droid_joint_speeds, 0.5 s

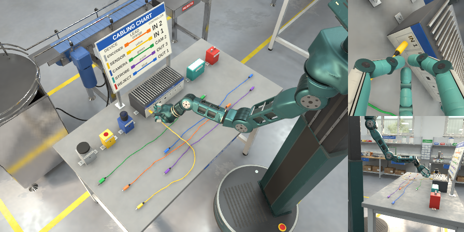R joints 41 26 67 28 -58 56, 546 -401 80, 39 -68 -62, -61 -69 39, 9, tips 0 -11 149, 10 6 153, -13 8 151. Torso joints 751. Base. Camera 686 491 1311, -14 -56 -82, -97 25 0

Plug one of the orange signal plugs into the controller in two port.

[0.05, -0.53, 1.05, -0.35, -0.39, 0.68, 0.72, 0.000, -0.026, 0.004, 0.019, 0.010, -0.002, -0.016, 0.009, 0.002, 0.000, 0.000, 0.000, 0.000]
